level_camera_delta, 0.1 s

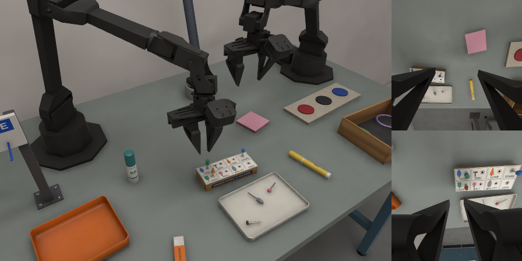R 17 474 527, 6 97 -23, 91 4 42, 22. L 138 395 711, 0 100 -2, 88 1 47, 66. Camera 596, 0 62 78, 100 1 0

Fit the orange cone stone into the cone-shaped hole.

R519524501499499497500 L500500500500500500500
